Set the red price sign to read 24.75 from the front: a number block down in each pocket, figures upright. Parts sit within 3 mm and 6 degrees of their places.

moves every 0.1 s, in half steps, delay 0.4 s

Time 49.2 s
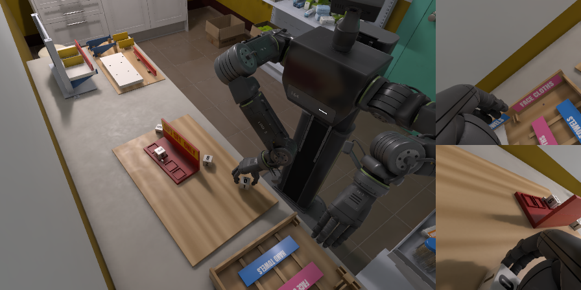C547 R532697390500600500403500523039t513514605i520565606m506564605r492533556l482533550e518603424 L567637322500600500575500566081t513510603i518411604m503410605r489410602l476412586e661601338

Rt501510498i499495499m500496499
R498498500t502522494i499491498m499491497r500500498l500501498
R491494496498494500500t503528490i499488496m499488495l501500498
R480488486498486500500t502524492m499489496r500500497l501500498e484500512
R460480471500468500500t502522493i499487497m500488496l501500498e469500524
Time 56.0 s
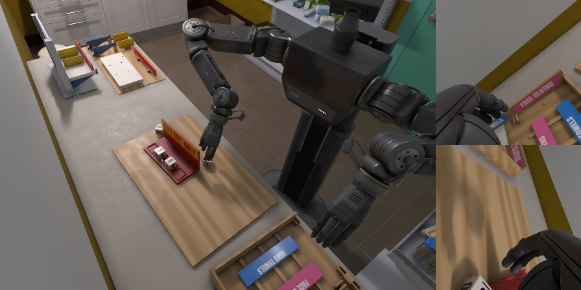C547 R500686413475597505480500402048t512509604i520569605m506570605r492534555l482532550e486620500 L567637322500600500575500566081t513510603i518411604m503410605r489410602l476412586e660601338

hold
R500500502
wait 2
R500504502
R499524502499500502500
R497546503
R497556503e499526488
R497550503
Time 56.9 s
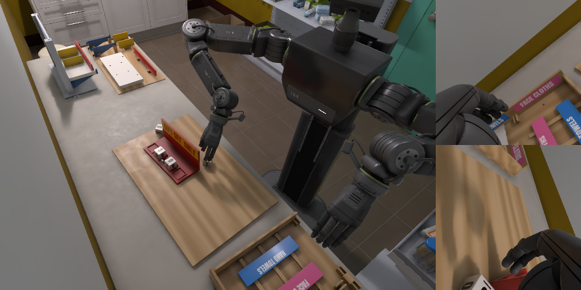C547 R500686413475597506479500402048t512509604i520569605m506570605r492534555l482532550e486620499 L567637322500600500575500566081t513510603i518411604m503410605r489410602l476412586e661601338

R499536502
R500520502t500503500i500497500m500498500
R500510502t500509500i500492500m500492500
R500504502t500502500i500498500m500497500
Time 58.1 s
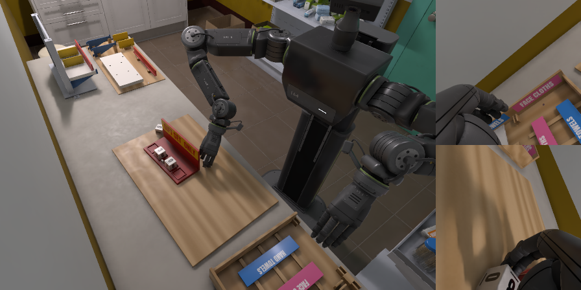C547 R499698414474596505479500402032t513517604i520561605m505562605r492534555l483532550e486626498 L567637322500600500575500566081t513510603i518411604m503410605r489410602l476412586e661601338

R537472474500490500500t502525491m500489496l501500498
R561468454500482500500t502525492i498486497m499488496r500500498l501500498e493486438
R579470427500470500500t502523493i498487497r500500498l500500498e494482407
R583478403500460500500t502521494i499488497m499490497r500500498l500500498
R552488384502444500500t502518495i499490498m500492498r500500498l500500498
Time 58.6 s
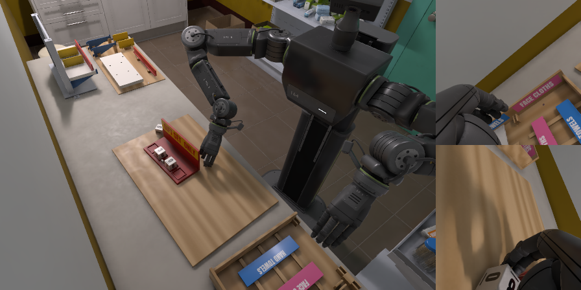C547 R500696413474596505480500402027t513520604i520560605m505560604r492534553l482533548e486625497 L567637322500600500575500566081t513510603i518411604m503410605r489410602l476412586e661601338

R509498378501434498500t501514497i499492499m500494499r500500498
R448508395500432498500t501511498i499494499m500495499r500500498l500501498e511446434
R402512421498440499500t501509498i500495499m500496499r500501498e513442445
R380514449496456499500t501508499i500496499m500497499e510460465
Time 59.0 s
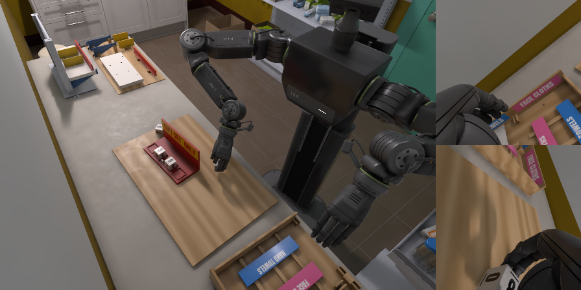C547 R512692402474596501494500400027t513520604i520559605m505559604r492534551l482533546e485623484 L567637322500600500575500566081t513510603i518411604m503410605r489410602l476412586e660601338

R385512466494470499500t501507499l500501499e503502487
R413512482494482499500r499501499
R445514495496488501500t500508498
R474514502t500509498i499495499r500501499l500501500
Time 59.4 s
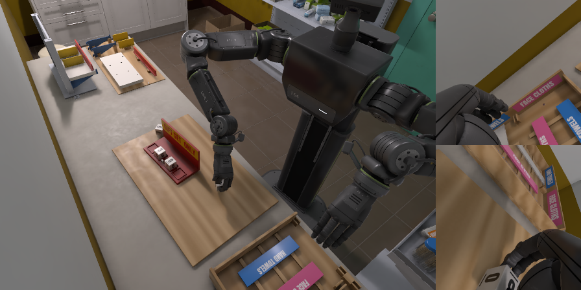C547 R508693383476597494532502405028t513519604i520560606m505560605r492534548l482534544e486615470 L567637321500600500575500566081t513510603i518411604m503410605r489410602l476412586e661601338

R488512503
R499508502t501511498i499494499m500495499
Rt501512497
Rt501513497i500492498m500494498
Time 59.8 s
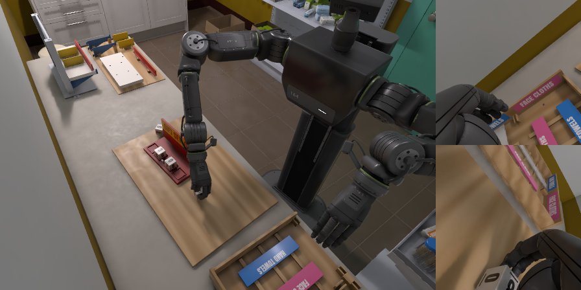C547 R492696378478597488546500411028t513519605i520560605m505560605r491535547l482535543e486617469 L567637322500600500575500566081t513510603i518411604m503410605r489410602l476412586e661601338

hold
Rt501512497
Ri499493499
hold
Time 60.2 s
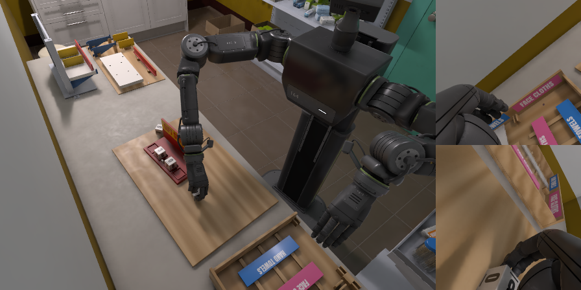C547 R490698378477597488547500412028t512519604i519559605m505560605r492536547l482535543e486619469 L567637322500600500575500566081t513510603i518411604m503410605r489410602l476412586e661601338

hold
hold
R501500504m500495499
Rt502512498i499494499
Rt502511498
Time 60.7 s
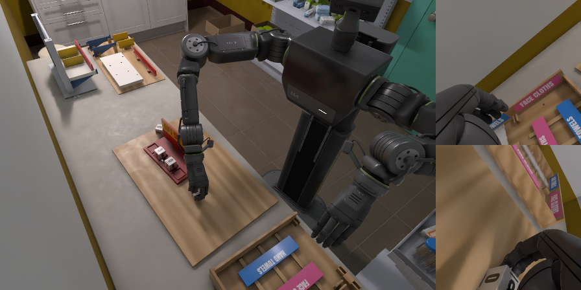C547 R490698378477597488547500412028t512519604i520559606m505559605r492536547l482535543e486619469 L567637322500600500575500566081t513510603i518411604m503410605r489410602l476412586e661601338

hold
Rt501510498m500496499
R499494506500504500500t501509498i500495498
R495486512500508500500
R481470525500518500500t501508498i500495499m499497499r500500501
R463456544500532500500t501512498i499494499m499495499e493472547
R444444567500550500500t501514497i499493499m500494499e491468574
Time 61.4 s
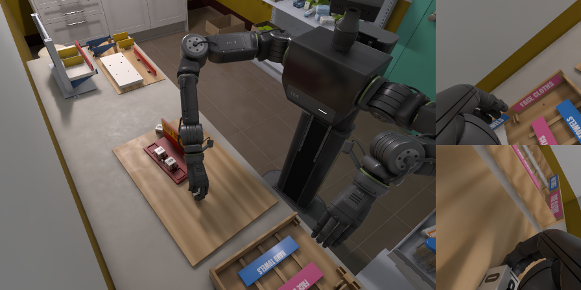C547 R490698379477597488547500412028t513519604i520559606m506560605r492536547l482535543e486619469 L567637322500600500575500566081t513510603i518411604m503410605r489410602l476412586e661601338

R424436586500566500500t501515496i499492498m500494498r500500499
R413432599500578500500t501514497
R405436608500584500500t501512497i499493498
R400446613500588500500t501511498i499494499m500495499
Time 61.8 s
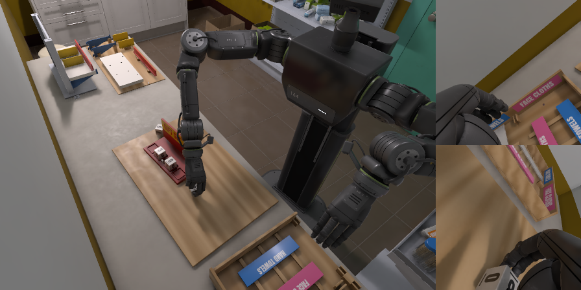C547 R487694382476597490538500408028t513519604i520559605m505560605r492536547l482535543e486615472 L567637321500600500575500566081t513510603i518411604m503410605r489410602l476412586e661601338

R397458616500590500500e511492580
R397478616502590500500
R397500616502590500500
R409532600502578500500t501510498
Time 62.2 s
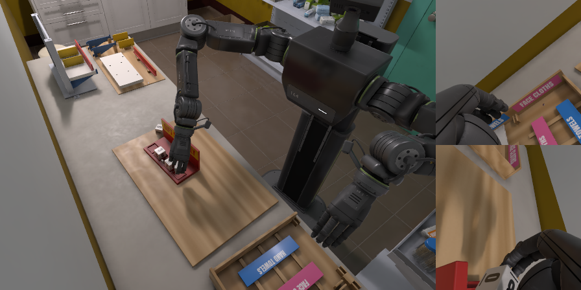C547 R473683398474597501497500400027t513519604i520559605m505559605r492536547l482535543e485611490 L567637322500600500575500566081t513510603i518411604m503410605r489410602l476412586e661601338

R433560578500560500500t501509498i500495499m500496498
R459572549500538500500t501508498
R479562526m500497499r499500501
R494542510502508501500t501509498
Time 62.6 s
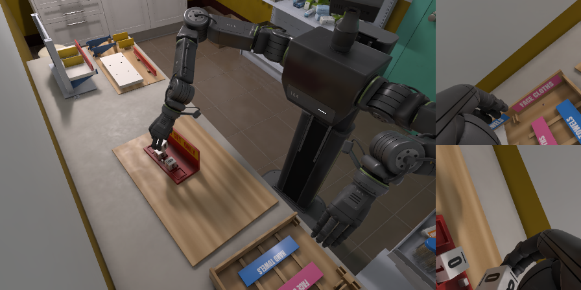C547 R456678418479597513448500415028t513519604i520559605m505560605r492536547l482535543e487611503 L567637322500600500575500566081t513510603i518411604m503410605r489410602l476412586e661601338

R501520504t501512498i499494499m499495499
Rt501513497i499493498m499494498r500501500
R502500501500500500500
hold
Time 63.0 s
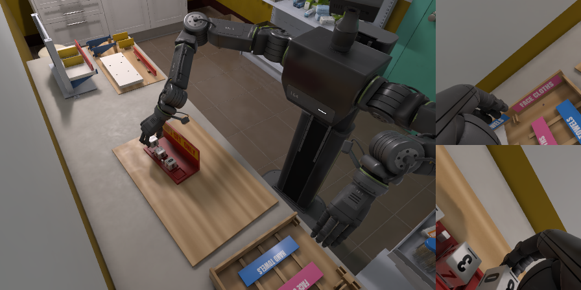C547 R447689428484597518426500433028t513519604i520559605m506559605r492536547l482535543e487617505 L567637322500600500575500566081t513510603i518411604m503410605r489410602l476412586e661601338

Rr500500499
R500500500500498500500
R500504500502496501500t501514497
R500510500e498500490
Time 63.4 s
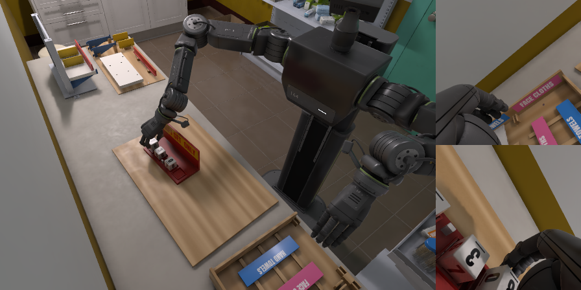C547 R446691429483597519425500434028t513519604i520559605m505559605r491536547l482535543e487618504 L567637322500600500575500566081t513510603i518411604m503410605r489410602l476412586e661601338

R500512502i499492499e498500490
R500512502e498502492
R500512502e499504494
R502508501t500513497i499493498e499504496
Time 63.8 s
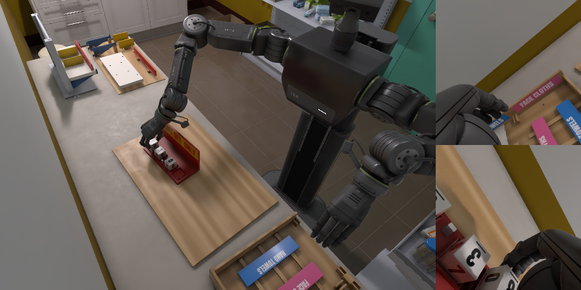C547 R446692429483597520426501433027t513519604i520559605m505559605r491536547l482535543e487618504 L567637322500600500575500566081t513510603i518411604m503410605r489410602l476412586e661601338

R502504501t500511498i500494499m500495499e499502496
Rt500510498m500496499e500502498
Ri500495499
Rt500509498
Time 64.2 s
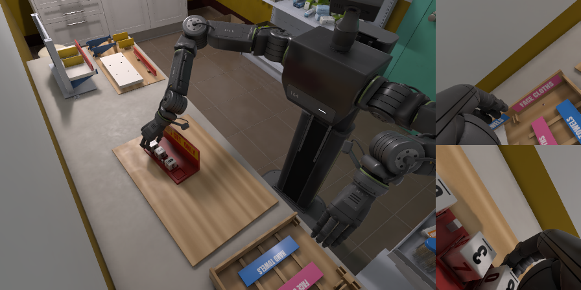C547 R446694429483596520426501432027t513519604i520559606m505559605r491536547l482535543e486618502 L567637322500600500575500566081t513510603i518411604m503410605r489410602l476412586e661601338

Rm500497499
R500500502t500504499i500498499m500498499
R500502502t500501500i500500501m500499500
Rt500499500i500501500m500501500
R502500501t500499500i500502500m500502500
R502492501t500498500i500502500m500503500
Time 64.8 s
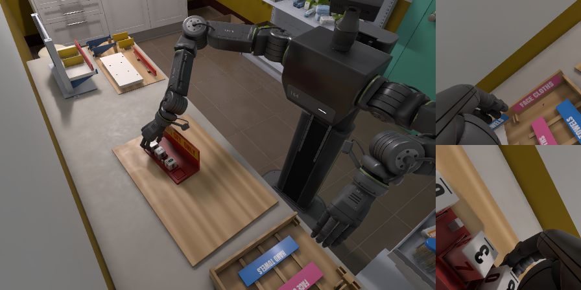C547 R446695429483596520426501432028t512519604i520559605m505560605r491536547l482535543e486618502 L567637322500600500575500566081t513510603i518411604m503410605r489410602l476412586e661601338

R502480501t500497500i500503500m500503500
R500458502t500495500i500506500m500505500r500500501l500500501
R501432504498498500500t500493500i500508499m500507500r500499504l500498502
R500412518492490492500r500497504l501498505e516466548
R496402542480478478500i500503500r500498505l500499503
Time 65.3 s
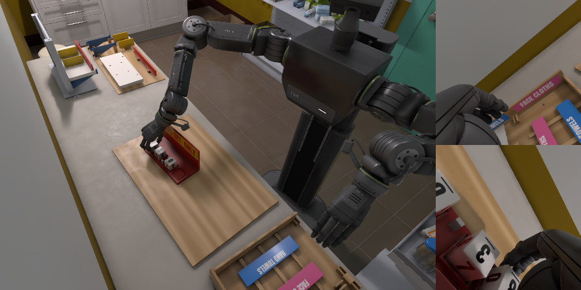C547 R446695429483596520426501432032t512517604i520562606m505562605r491536547l482535543e486618502 L567637322500600500575500566081t513510603i518411604m503410605r489410602l476412586e661601338

R495420565470466460500r500500503
R491454580461458450500r500500503l500500501
R488492587457454443500i500499500
R483522589459454440500r500500502l500500501
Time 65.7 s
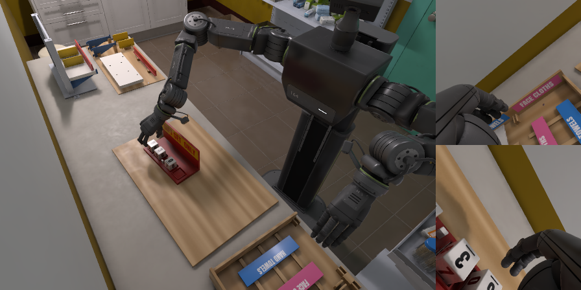C547 R446685429483597519427500431046t512510605i520569605m505569605r491535550l482534545e488615506 L567637322500600500575500566081t513510603i518411604m503410605r489410602l476412586e661601338

R483538582463456441500l500500501
R487546571470460446500l500500501
R492544553477468458500
R496538536485478471500l501500501
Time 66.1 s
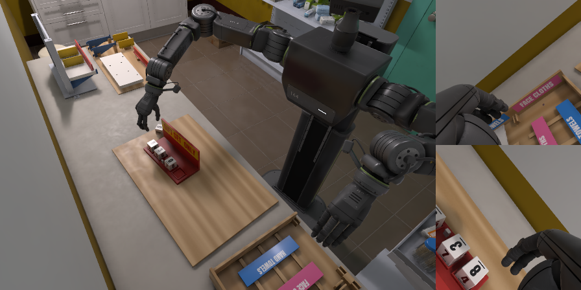C547 R446676441508600499445503417048t512509604i520570606m505570605r492534554l482533548e494616522 L567637322500600500575500566081t513510603i518411604m503410605r489410602l476412586e661601338

R499526521492488483500
R502512510496494493500
R503504503
Rl500499501
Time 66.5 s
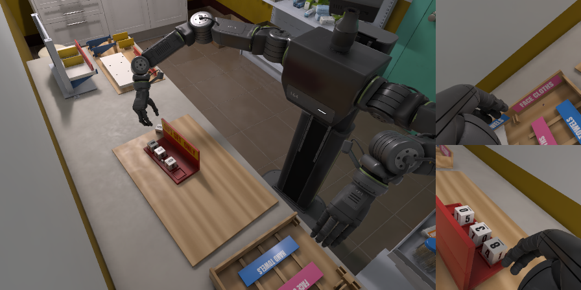C547 R444683453541590487467501406048t512509604i520569605m505570605r492534555l481533549e492622519 L567637322500600500575500566081t513510603i518411604m503410605r489410602l476412586e660601338

hold
hold
hold
R502498500
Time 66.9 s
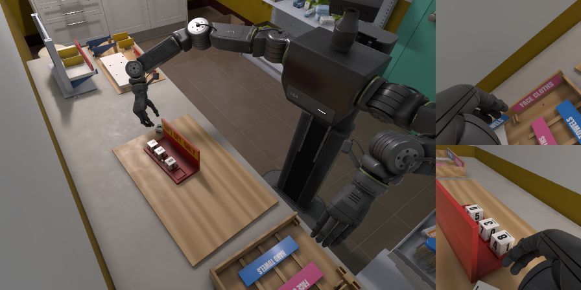C547 R444687456548586486473500404048t512509604i520569605m505570605r492534555l482533549e490625515 L567637322500600500575500566081t513510603i518411604m503410605r489410602l476412586e661601338

R503496497
hold
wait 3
R510522500
R518546500e502526500
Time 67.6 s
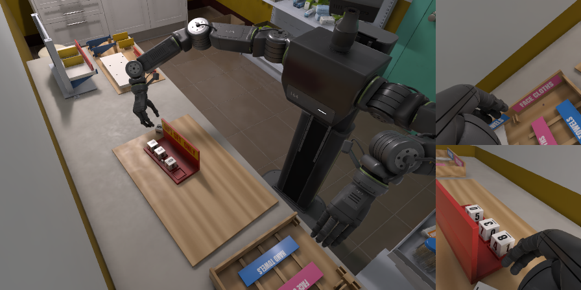C547 R444687455548587486473500404048t512509604i520569605m505570605r492534555l482533550e490625515 L567637322500600500575500566081t513510603i518411604m503410605r489410602l476412586e661601338

R522558497e504534499
R520552497e507534502
R514534499e504526501
R510520500t500503500i500497500m500497500e502516500
R506508501t500509500i500492500m500492500e502510500
